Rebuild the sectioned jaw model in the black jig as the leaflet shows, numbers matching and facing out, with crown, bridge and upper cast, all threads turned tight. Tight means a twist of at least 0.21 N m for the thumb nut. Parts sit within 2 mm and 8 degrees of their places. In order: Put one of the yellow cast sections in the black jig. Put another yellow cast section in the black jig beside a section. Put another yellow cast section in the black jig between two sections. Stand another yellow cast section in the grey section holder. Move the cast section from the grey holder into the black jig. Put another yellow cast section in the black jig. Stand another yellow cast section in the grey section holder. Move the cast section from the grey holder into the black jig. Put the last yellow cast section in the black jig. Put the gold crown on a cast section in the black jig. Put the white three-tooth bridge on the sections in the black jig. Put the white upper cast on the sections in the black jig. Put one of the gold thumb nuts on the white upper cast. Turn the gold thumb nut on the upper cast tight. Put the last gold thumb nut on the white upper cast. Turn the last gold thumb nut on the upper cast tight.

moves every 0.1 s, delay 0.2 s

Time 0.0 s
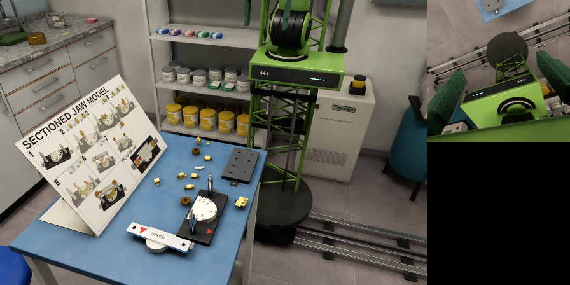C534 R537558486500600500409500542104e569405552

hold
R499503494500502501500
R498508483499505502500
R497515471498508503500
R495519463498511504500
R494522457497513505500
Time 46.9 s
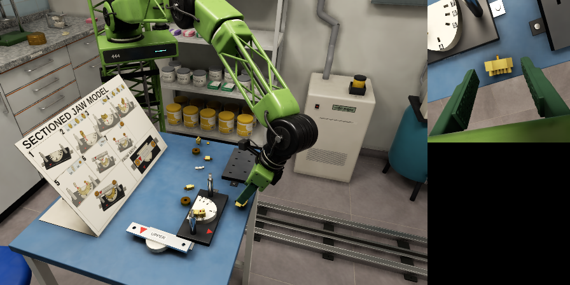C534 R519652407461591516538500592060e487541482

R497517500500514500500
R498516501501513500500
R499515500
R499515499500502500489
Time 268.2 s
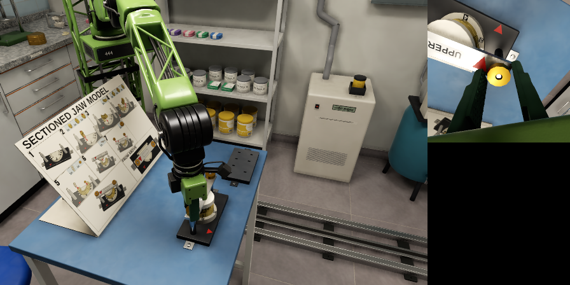C534 R485642379500600499542499409035e441539478

R500500500500460500500
R500499500500459500500
R500500500500459500500
R500501500500465500496
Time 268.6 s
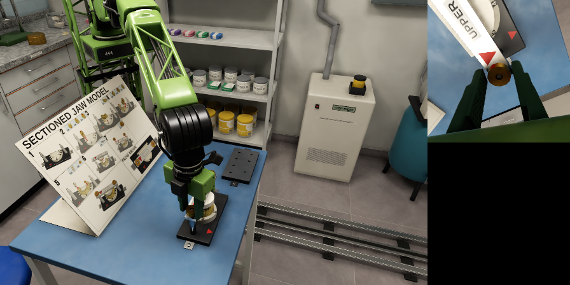C534 R485642379501600500586500449035e441539478

R500501500500480500500
hold
hold
R500500500499500500469
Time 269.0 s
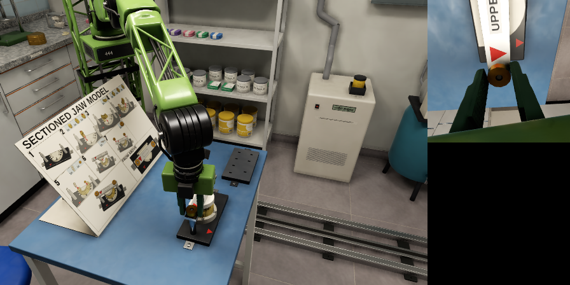C534 R485643379500600500599500488031e441539478

hold
hold
hold
hold
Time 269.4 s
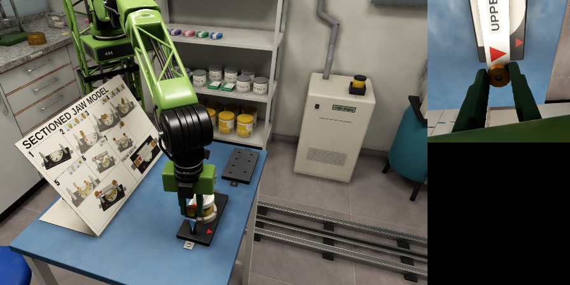C534 R486643379501600499599499488028e441539478

hold
R500500500501517500500
R500500500501534500500
R500500500500540500500
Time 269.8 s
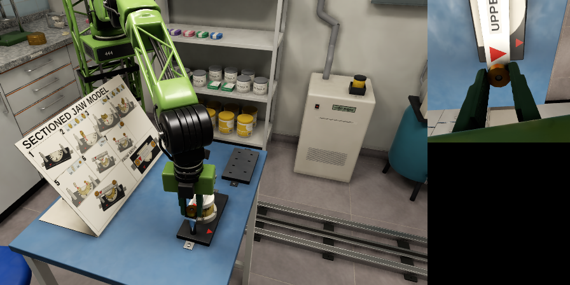C534 R486643379500600499599499485027e441539478

R500500500500541500500
R500499500500541500500
R500499500500540500500
R500499500500540500500
